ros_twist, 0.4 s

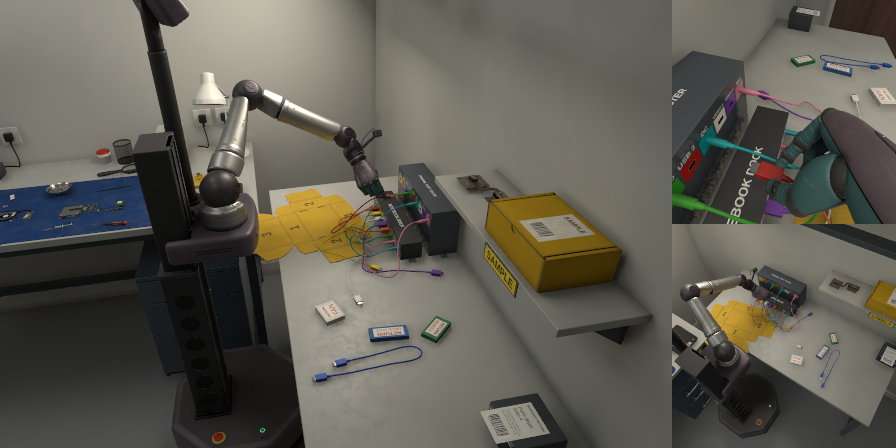R 587 100 1003, 49 -5 -87, -9 -100 1, 5, tips 16 32 125, 16 59 126, 7 45 64, -10 42 57, -22 41 51. Base. Camera 202 -1346 1819, 13 84 -53, 98 -17 -4

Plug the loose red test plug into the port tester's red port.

twist: {linear: {x: 0.095, y: 0.005, z: -0.040}, angular: {x: 0.00, y: 0.00, z: 0.10}}
gripper: {position: 0.000}
thumb: {thumb_x: 0.000, thumb_y: 0.005, thumb_z: -0.003}
index: {index_x: 0.002, index_y: -0.006, index_z: -0.002}
middle: {middle_x: 0.000, middle_y: 0.000, middle_z: 0.000}
ring: {ring_x: 0.000, ring_y: 0.002, ring_z: 0.000}
little: {little_x: 0.000, little_y: 0.000, little_z: 0.000}
cmd_vel: {linear: {x: 0.000, y: 0.000}, angular: {z: 0.000}}
